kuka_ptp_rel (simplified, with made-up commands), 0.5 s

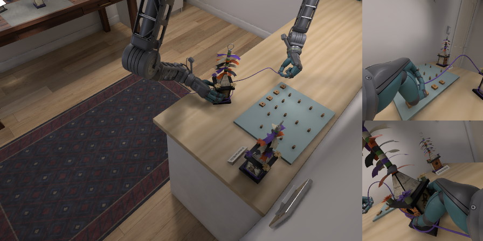R joints 10 40 -111 93 -81 -81 -162, 176 -91 846, 50 76 -41, 85 -52 8, 61, tips 16 9 125, 21 85 126, 4 84 125, -13 82 121. L joints 53 57 -123 93 -125 -37 -139, 342 167 880, -9 -73 -68, -87 39 -31, 0, tips 17 -39 106, 20 -48 107, 7 -45 63, -10 -43 56. Torso joints 537. Base. Camera 605 -775 1612, -44 44 -79, 70 72 1

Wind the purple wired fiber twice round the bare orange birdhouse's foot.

R: GRIP(46.0)
L: PTP_REL {A1 -5.16, A2 1.99, A3 -1.82, A4 0.08, A5 1.41, A6 1.66, A7 -2.87}
